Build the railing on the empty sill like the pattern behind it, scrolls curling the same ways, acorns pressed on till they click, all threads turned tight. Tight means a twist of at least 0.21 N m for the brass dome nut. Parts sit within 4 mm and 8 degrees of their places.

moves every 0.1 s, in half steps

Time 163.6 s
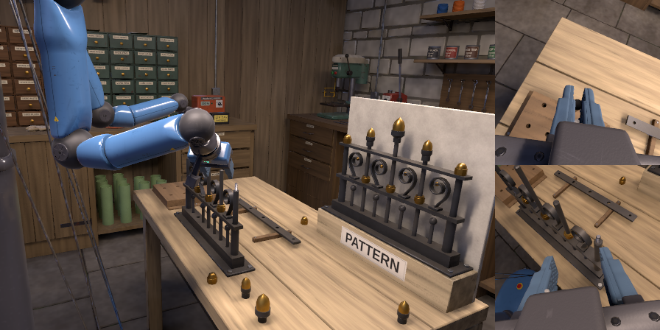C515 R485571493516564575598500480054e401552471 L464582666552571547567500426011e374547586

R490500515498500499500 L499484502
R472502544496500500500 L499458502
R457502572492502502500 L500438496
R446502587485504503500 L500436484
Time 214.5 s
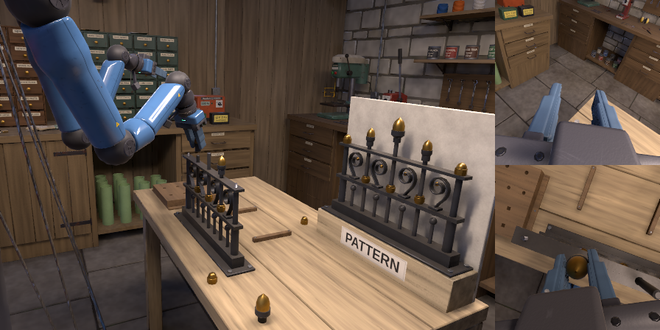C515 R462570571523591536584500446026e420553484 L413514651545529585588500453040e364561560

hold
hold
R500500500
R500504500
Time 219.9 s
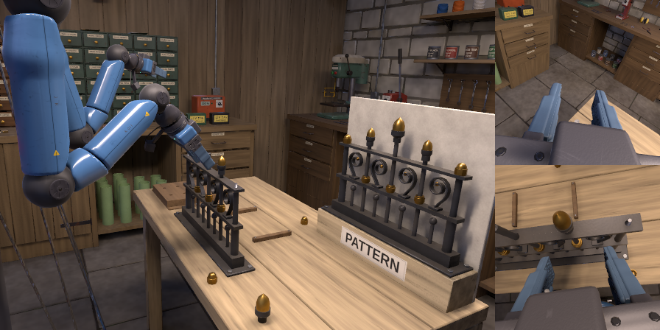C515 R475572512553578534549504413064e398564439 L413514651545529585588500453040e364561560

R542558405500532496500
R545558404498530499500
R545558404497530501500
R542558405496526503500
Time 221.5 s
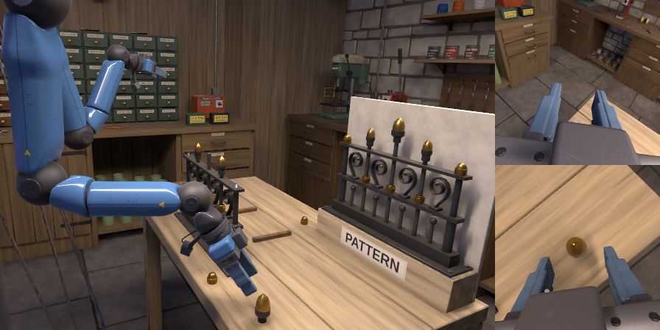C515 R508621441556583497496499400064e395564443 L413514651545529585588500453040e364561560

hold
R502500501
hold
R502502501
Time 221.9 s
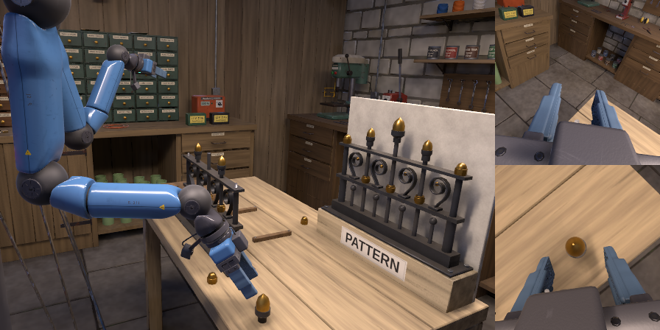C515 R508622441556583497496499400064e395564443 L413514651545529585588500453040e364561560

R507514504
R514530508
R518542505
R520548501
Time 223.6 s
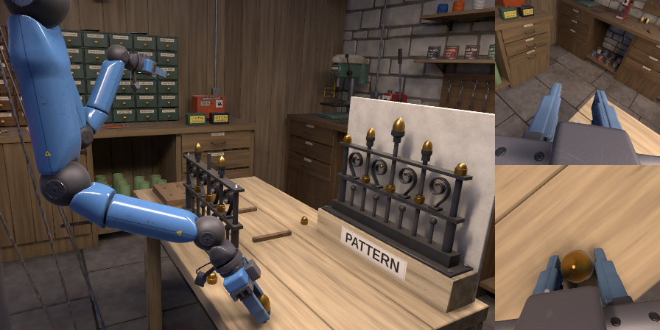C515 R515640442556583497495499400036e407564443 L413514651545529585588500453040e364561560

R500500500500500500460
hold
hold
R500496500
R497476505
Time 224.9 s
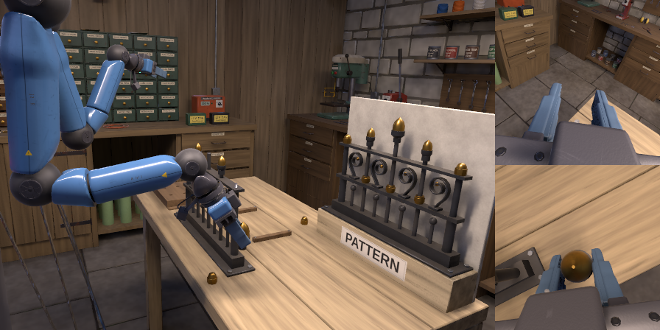C515 R502604468554583512520501402035e393564441 L413514651545529585588500453040e364561560

R456410574502460501500
R456408574502460501500
R455412576502460501500
R456414578502462501500
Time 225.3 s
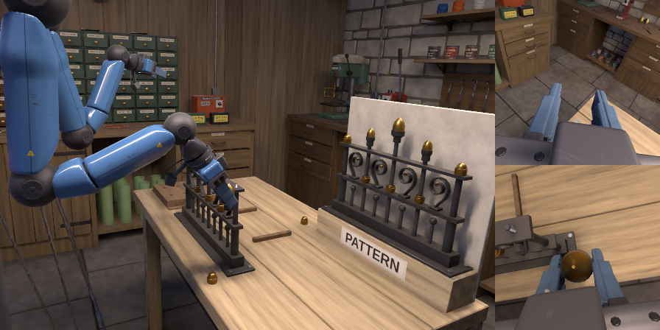C515 R491585484548583528548502412035e393564440 L413514651545529585588500453040e364561560

R457416584500462500500
R461422590500464500500
R464428596500466500500
R467438603501470498500
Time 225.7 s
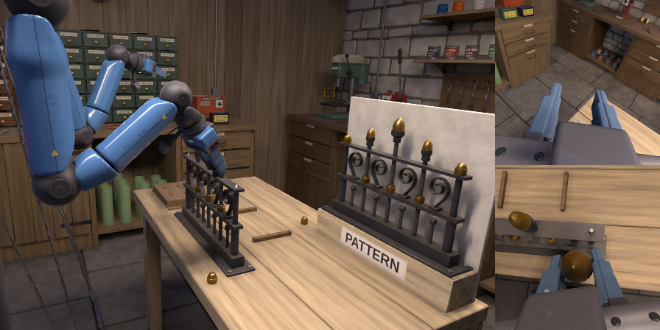C515 R483570500540584537567501425035e403565443 L413514651545529585588500453040e364561560

R471446609501472498500
R475454614500474500500
R480460617500476500500
R484470619501480498500
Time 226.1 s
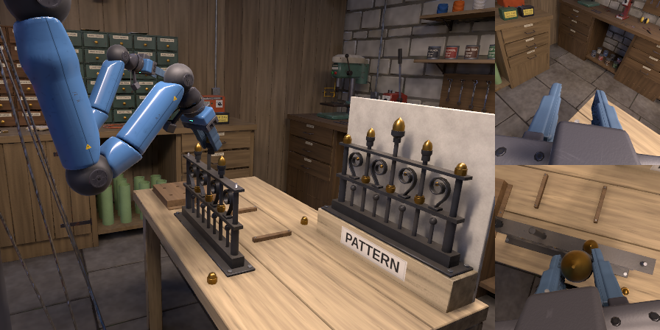C515 R477559528533583545581500441035e415563456 L413514651545529585588500453040e364561560

R484476619501482498500
R487486604
R489498583
R494516549
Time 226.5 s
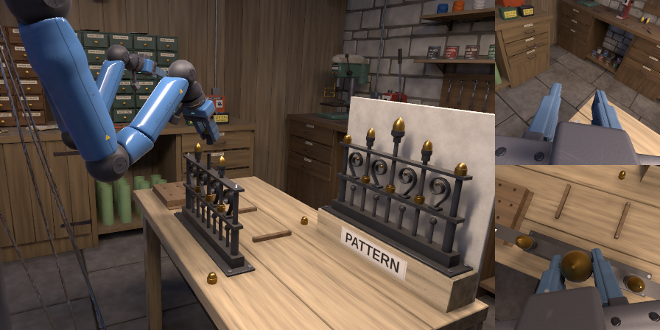C515 R474558548530583547584500446035e420559469 L413514651545529585588500453040e364561560

R499528520
R501522503
hold
hold
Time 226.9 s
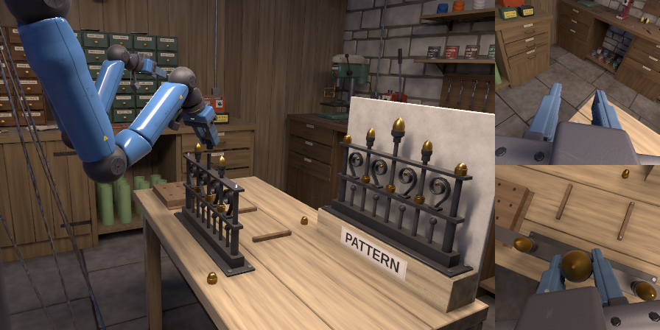C515 R474562549530583547584500446035e419559468 L413514651545529585588500453040e364561560

R500498500
hold
R498502499
R496506498
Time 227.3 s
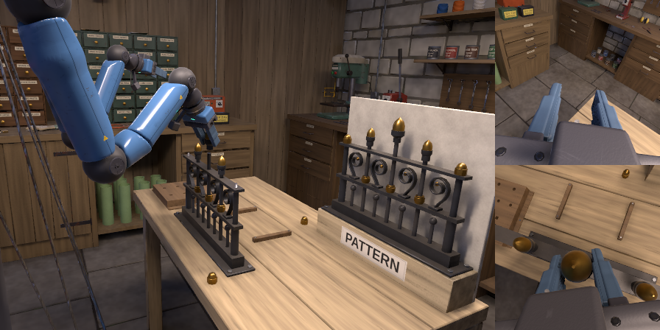C515 R474563549530583547584500446035e419560468 L413514651545529585588500453040e364561560

R496508498
R496510498
R496510498
R498510499
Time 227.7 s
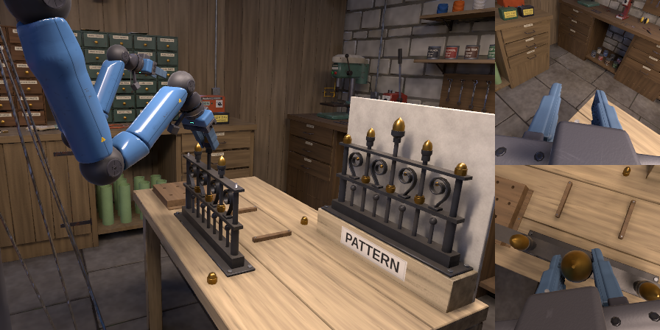C515 R473565549530583547584500446035e418560466 L413514651545529585588500453040e364561560

R500508500
R501508498
R499508497
R498510499
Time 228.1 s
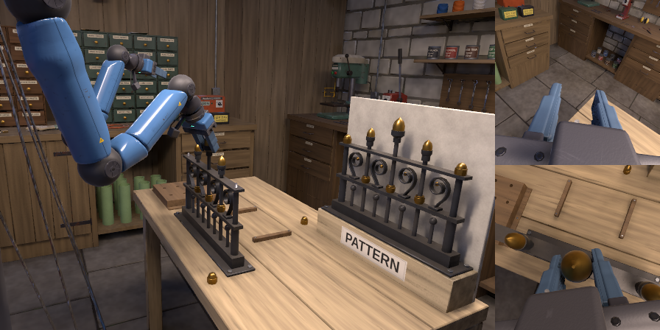C515 R474568549530583547584500446035e417561465 L413514651545529585588500453040e364561560

R498510499
R500508500
R498512499500500500500
R498518499
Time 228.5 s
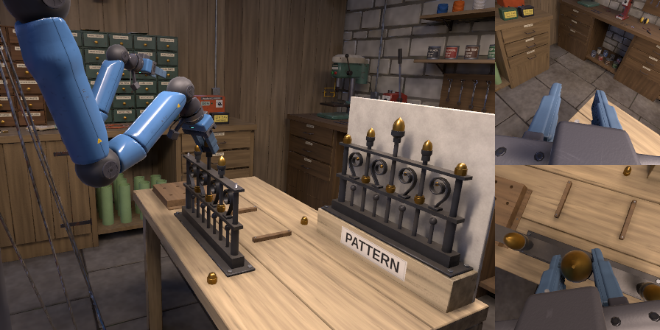C515 R473568549531582548584500446035e417561464 L413514651545529585588500453040e364561560

R499522497
R501528498
R501532498
R500536500
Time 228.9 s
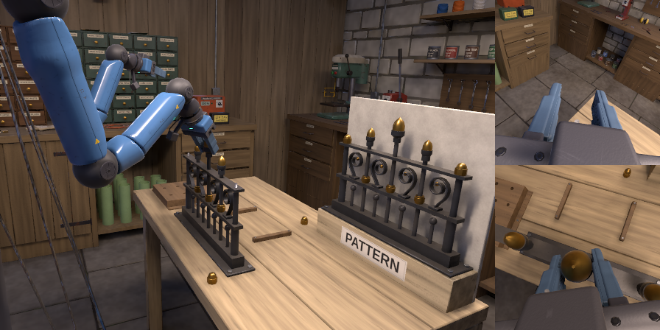C515 R473569549532581549584500446035e416561463 L412514650545529585588500453040e364561559

R500540500
R504502502497500501500
R504502500496500503500
hold
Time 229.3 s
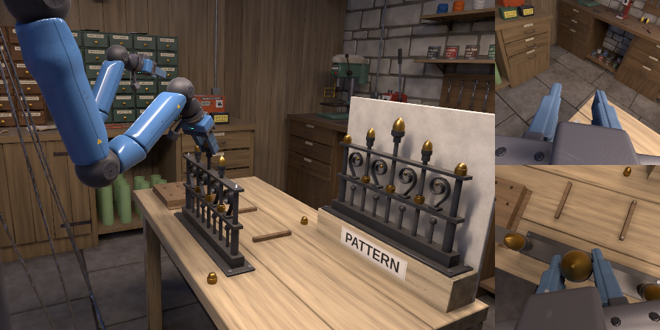C515 R474569549531582548584500446035e416561464 L413514651545529584588500453040e364562560

hold
hold
hold
R500498500
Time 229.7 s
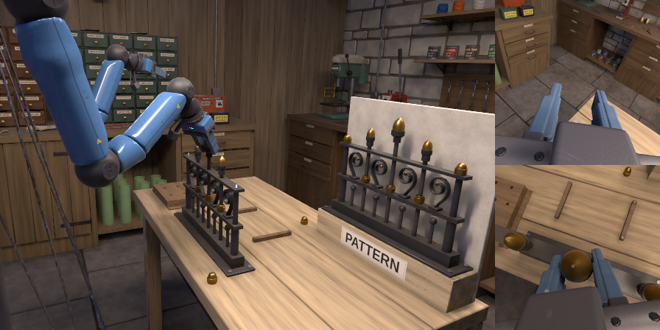C515 R474569549531582548584500446035e416561464 L413514651545529585588500453040e364561560

hold
hold
hold
hold
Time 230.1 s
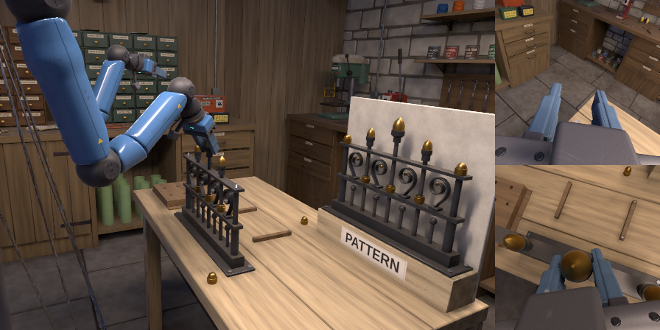C515 R474569549531582548584500446035e417561464 L413514651545529585588500453040e364561560

hold
R498500499500500500519
R499502497499500502500
R499502497497500501500
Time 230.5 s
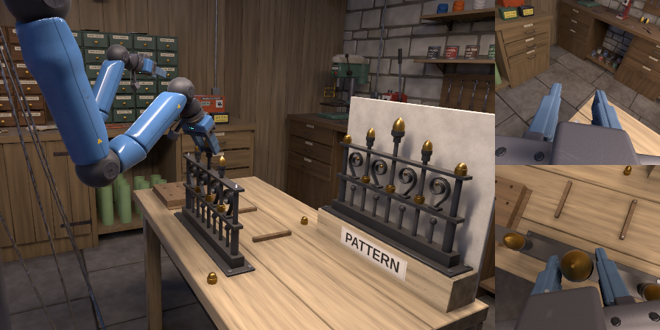C515 R474569549531582548584500446043e417561464 L413514651545529585588500453040e364561560

R498502499497500501500
hold
hold
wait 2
R500488500
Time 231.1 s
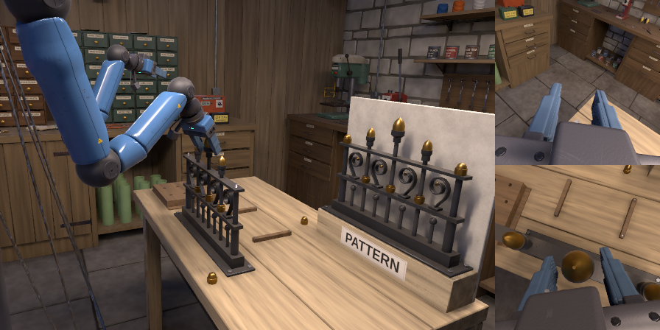C515 R473569549531583547584500446054e417561464 L413514651545529585588500453040e364561560

R500462500
R497444496
R491446486
R482460465500502500500
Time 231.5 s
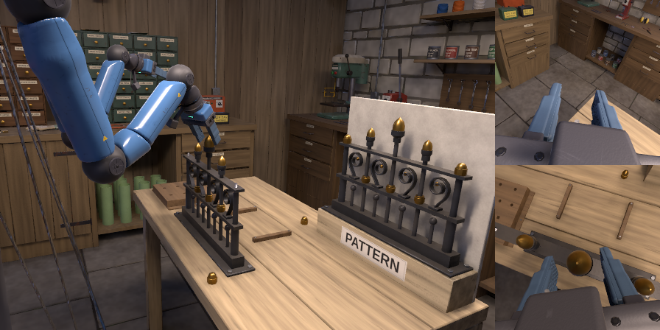C515 R473559548531583547584500446054e419560468 L413514651545529585588500453040e364561560

R467474435498504499500
R463494412496508500500
R474522404492512502500
R491552407488514505500
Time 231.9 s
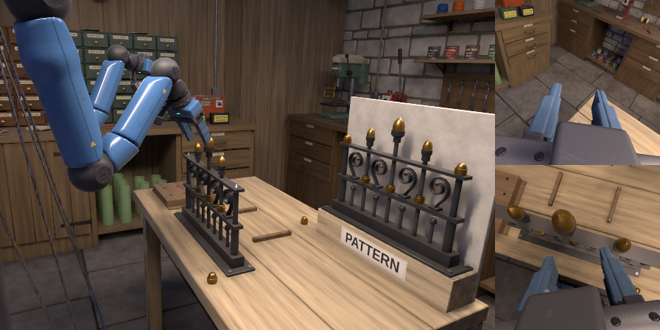C515 R467558531533584543581498441054e413563458 L413514651545529585588500453040e364561560

R508578413484516509500
R520592420482516513500
R525598425480516516500
R525600427478514520500
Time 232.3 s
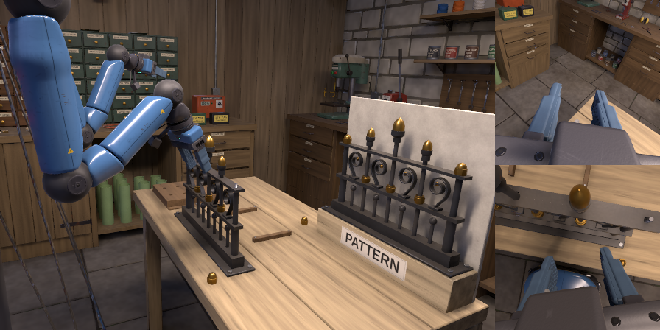C515 R470577512529592527573497432054e406564447 L413514651545529584588500453040e364561560

R524600429476512523500
R524600429475510525500
R524598429477508526500
R522598430481504524500
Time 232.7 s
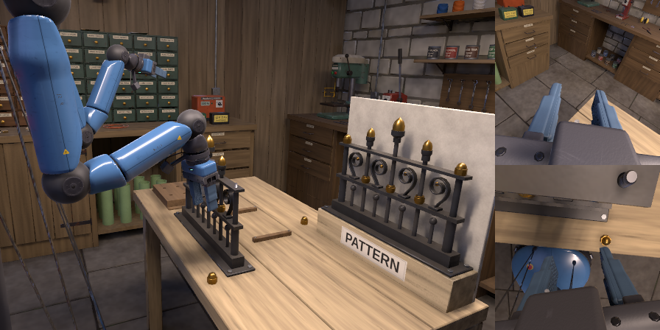C515 R476599497512599508569498427054e407564447 L413514651545529585588500453040e364561560

R521598432485502519500
R518598437491500513500
R515596447494498508500
R511588458495498504500
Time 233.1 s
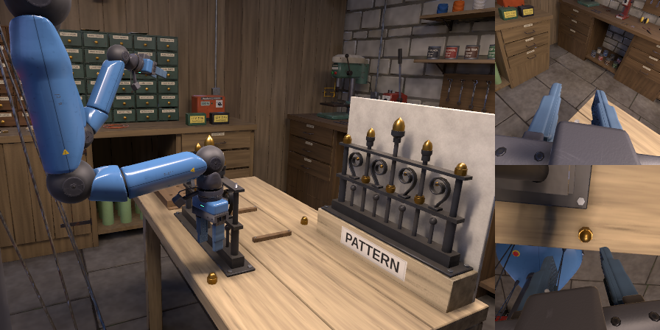C515 R480622483500600500569500427054e409564446 L413514651545529584588500453040e364561560

R507568479
R503544495
R500520500
hold
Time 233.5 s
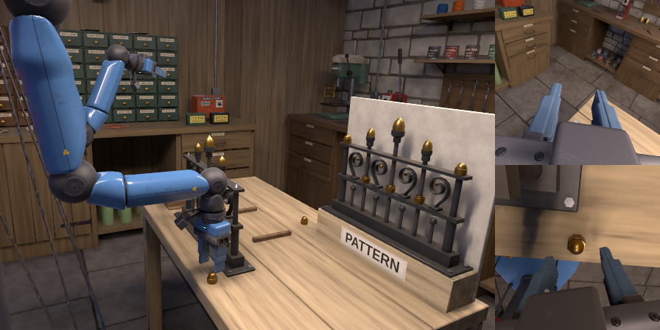C515 R481632480500600499569500428054e410564447 L413514651545529585588500453040e364561560

hold
hold
R501512503502514501500
R503524504503528499500
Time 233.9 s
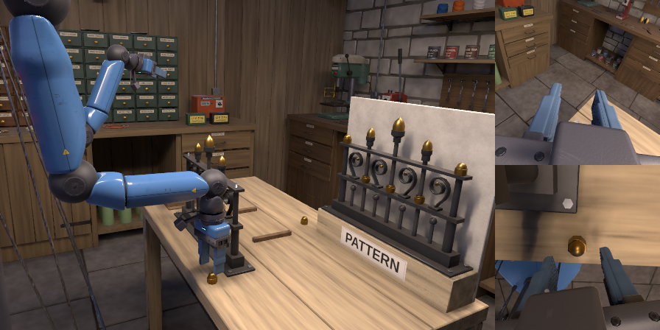C515 R481634481500600500564500423054e410564447 L413514651545529585588500453040e364561560

R503532504501528498500
R503536504500522500500 L500500500
R501536503500512500500
R500530500
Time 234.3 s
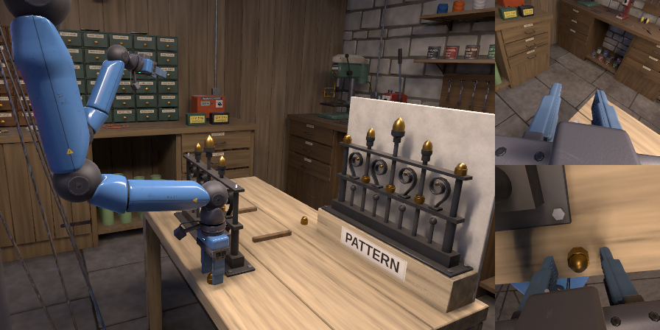C515 R482642481500600500553500415054e412564448 L413514651545529585588500453040e364561560

R500518500
hold
hold
hold
R498498499500500500460
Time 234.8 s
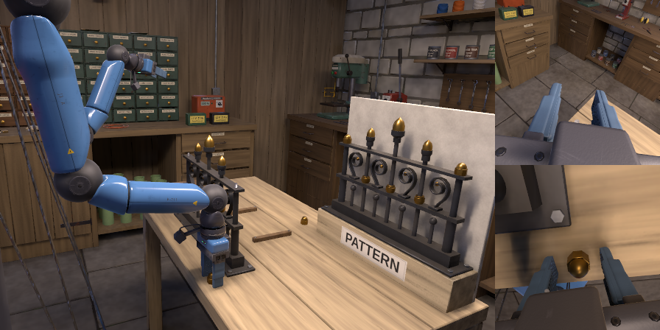C515 R482643481500600500553500415054e412564448 L413514651545529585588500453040e364561560

R500498500500500500460
R500500500500500500460
hold
R500500500500500500460
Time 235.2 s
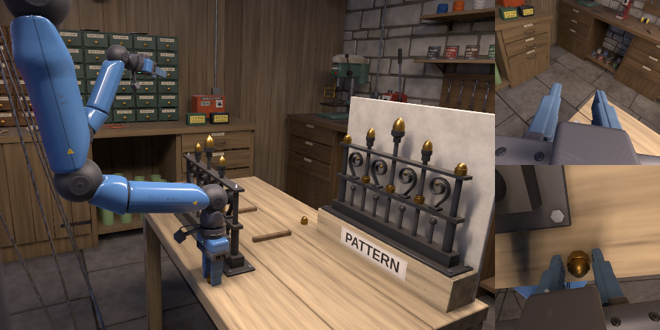C515 R482643481500600500553500415029e412564448 L413514651545529585588500453040e364561560

R500500500500500500464
hold
hold
R499488502
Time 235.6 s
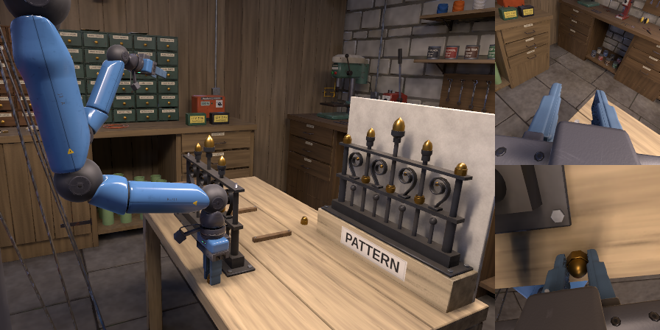C515 R482643481500600500553500415025e412564448 L413514651545529585588500453040e364561560

R496470507
R487456525500496500500
R470452552500490500500
R458454575501476498500
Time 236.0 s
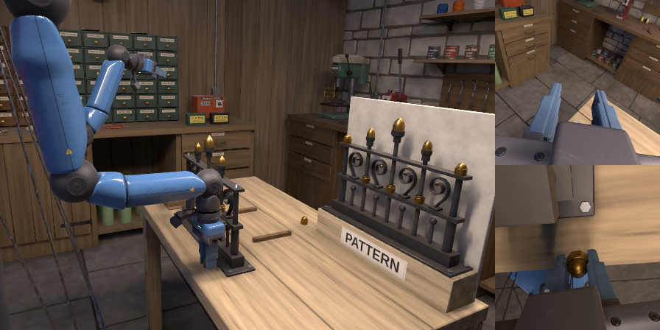C515 R478635487501600500556500417025e410564447 L413514651545529585588500453040e364561560

R450458589503460499500
R444460595503448499500
R443460597503440499500
R444462592504436500500
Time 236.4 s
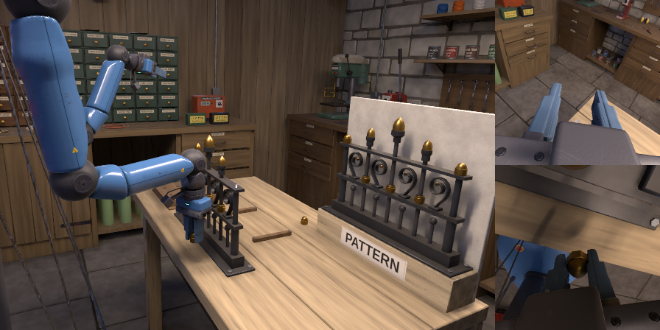C515 R465625510502600502585499448025e409564450 L413514651545529585588500453040e364561560

R443464590504434500500
R443464585504434500500
R447464578503434499500
R450466573503434499500
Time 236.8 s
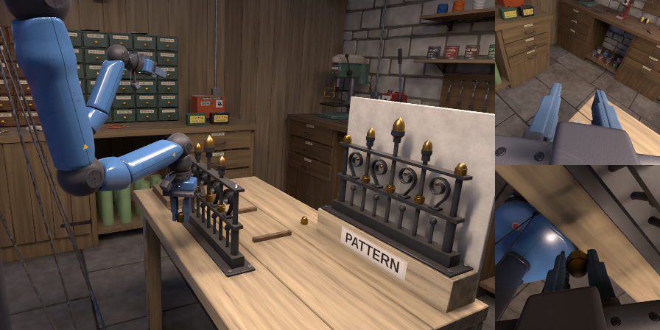C515 R452618527501600505600499495025e410563455 L413514651545529585588500453040e364561560

R451466567502436501500
R451466562502436501500
R453466559502434501500
R454466557502434501500
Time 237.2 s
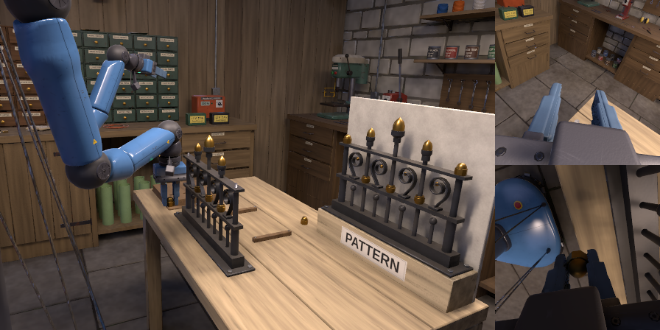C515 R441610541498600505590499544025e411562463 L413514651545529585588500453040e364561560

R455466553502436501500
R458466552500436500500
R461466552500436500500
R465464552498436499500
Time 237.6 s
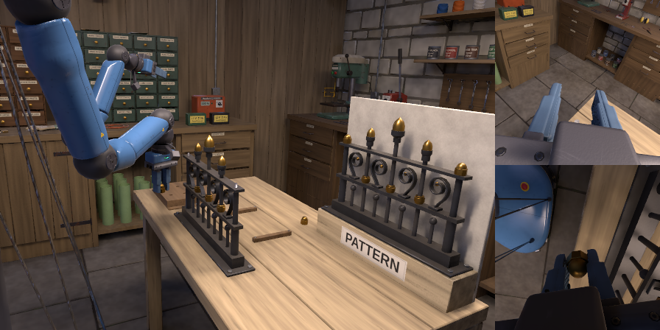C515 R432603552496600504559500581025e412559473 L413514651545529585588500453040e364561560

R470462552498434499500
R474460552500434500500
R480456550500436500500
R489454551501436498500
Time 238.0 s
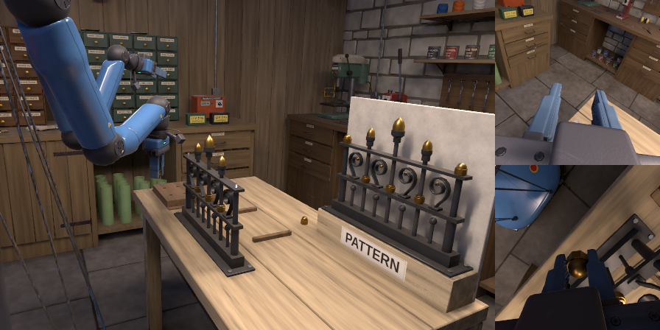C515 R427594564496600501513500599025e412554485 L413514651545529585588500453040e364561560

R498452554502436496500
R510448553500436496500
R522444553499436497500
R533442552501434498500
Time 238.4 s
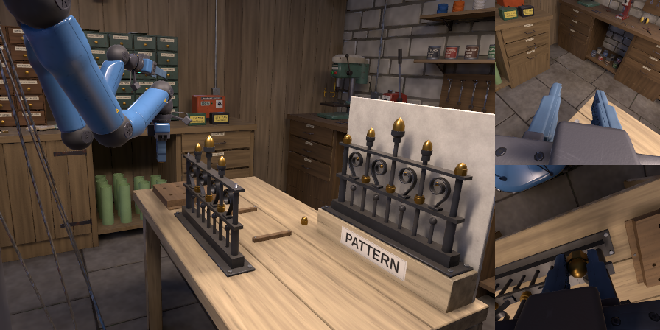C515 R430583575498600499464500593025e414545499 L413514651545529585588500453040e364561560

R546442550504434497500
R557440551504436497500
R567440552502438496500
R567450548501448498500
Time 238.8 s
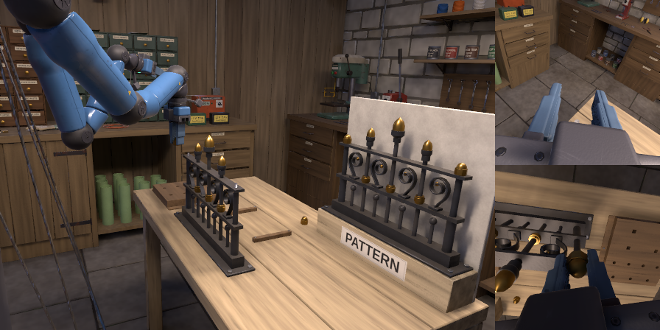C515 R443570587500600500425500566025e420532511 L413514651545529585588500453040e364561560

R559470538501468498500
R540496526503484499500
R518520512
R504526502
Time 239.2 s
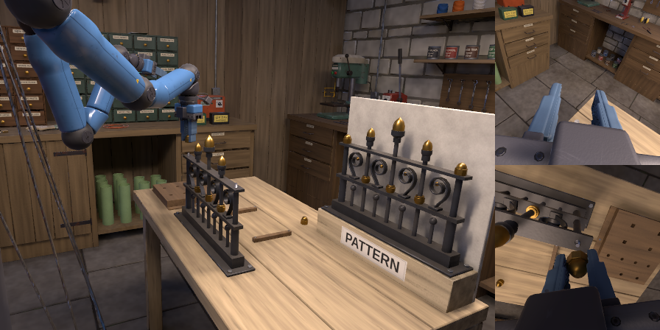C515 R450570592500600500418500557025e426522516 L413514651545529585588500453040e364561560

hold
hold
hold
hold
R500516500
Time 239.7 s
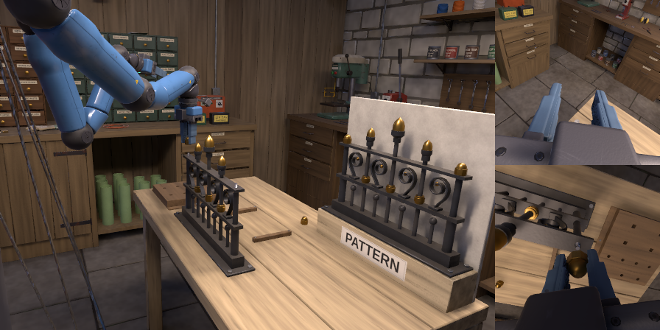C515 R450572592500600501418500558025e425523516 L413514651545529585588500453040e364561560

R498534499
R498534499
R498526499
R498514499
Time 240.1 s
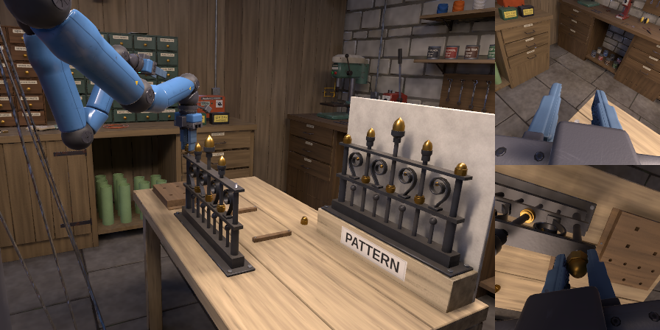C515 R450579592500600501418500558025e425524515 L413514651545529585588500453040e364561560

R500504500
hold
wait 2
R500500500
R500502500
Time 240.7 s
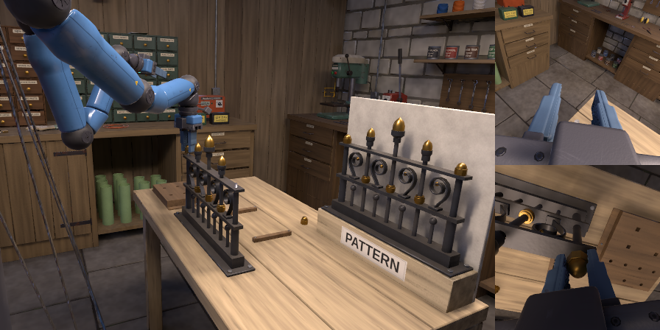C515 R450580592500600501418500558025e425524515 L413514651545529585588500453040e364561560

R498506499
R498508499
R500510500
R500510500
